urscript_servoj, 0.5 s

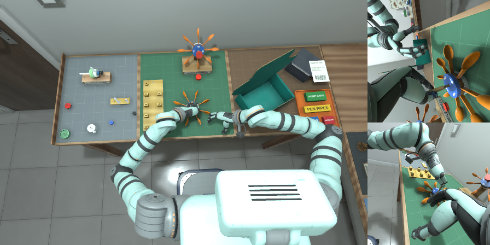R joints 57 49 -57 122 81 -64 58, 386 -10 69, -28 27 -92, 69 72 0, 66, tips 12 0 104, 18 79 106, 4 79 106. L joints 28 38 -26 121 65 -63 -44, 496 93 76, 75 -10 -65, 9 99 -5, 0, tips 14 -31 104, 14 -48 106, 5 -38 54. Torso joints 225. Base. Camera 161 147 967, 27 -1 -96, -5 -100 0
servoj([0.9871, 0.8512, -0.9863, 2.1370, 1.4115, -1.1247, 1.0118]) # right
rq_move(46) # right
set_thumb([0.012, 0.000, 0.104]) # right
set_index([0.018, 0.079, 0.106]) # right
set_middle([0.004, 0.079, 0.106]) # right
servoj([0.4943, 0.6618, -0.4456, 2.1177, 1.1291, -1.0952, -0.7615]) # left
rq_move(255) # left
set_thumb([0.014, -0.031, 0.104]) # left
set_index([0.014, -0.048, 0.106]) # left
set_middle([0.005, -0.038, 0.054]) # left
set_torso([0.225])
set_base([0.000, 0.000, 0.0000])

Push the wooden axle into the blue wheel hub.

rq_move(44) # right
set_index([0.018, 0.079, 0.105]) # right
set_middle([0.004, 0.078, 0.106]) # right
servoj([0.4750, 0.6527, -0.4569, 2.0972, 1.1107, -1.0618, -0.7960]) # left
set_thumb([0.015, -0.038, 0.102]) # left
set_index([0.015, -0.041, 0.103]) # left
